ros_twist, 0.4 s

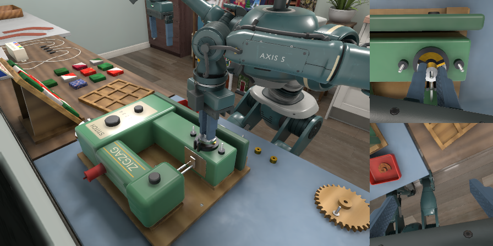R 347 -230 237, 0 0 -100, 0 -100 0, 110. L 455 203 137, 0 0 -100, 3 100 0, 16. Base. Camera 723 543 471, -42 -69 -58, -85 53 -1

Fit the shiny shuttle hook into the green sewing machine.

right_twist: {linear: {x: 0.000, y: 0.000, z: 0.000}, angular: {x: 0.00, y: 0.00, z: 0.00}}
right_gripper: {position: 0.110}
left_twist: {linear: {x: 0.005, y: 0.000, z: -0.006}, angular: {x: -0.05, y: 0.20, z: -0.02}}
left_gripper: {position: 0.000}
cmd_vel: {linear: {x: 0.000, y: 0.000}, angular: {z: 0.000}}
